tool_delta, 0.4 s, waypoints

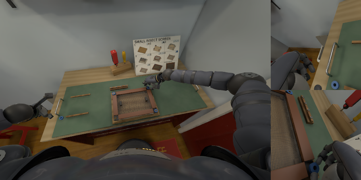R 107 598 442, 0 100 0, -83 0 56, 9, tips 18 29 107, 18 63 108, 6 45 63, -10 43 56, -22 42 51. L -512 523 193, 0 100 0, 83 0 -56, 17, tips 17 -24 106, 17 -69 108, 7 -44 74, -10 -40 66, -21 -39 60. Base. Head 0 55. Camera 1455, 0 82 57, 100 0 0

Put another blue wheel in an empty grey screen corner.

R500500504500500500491t500504498i501493497m500500500r500500501l501500500 L500500500500500500501t500500500i500500500m500500499l500500500 B500500500
